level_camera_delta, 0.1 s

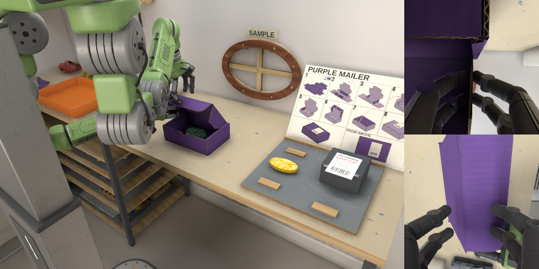R -109 471 1095, 11 98 14, -60 17 -78, 55, tips 19 -36 147, 18 35 146, -18 35 147, -18 -35 147. L -152 561 1163, 61 29 74, -77 -1 63, 0, tips 18 6 145, 18 -7 145, -18 -8 145, -18 5 146. Base. Camera 682, -4 51 86, 100 7 0

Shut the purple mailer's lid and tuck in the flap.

R501502500500500500501t500501500i500500500m500499500r500500500 L500503500500500501500t500487493i500518490m500521488r500478488 B500500500
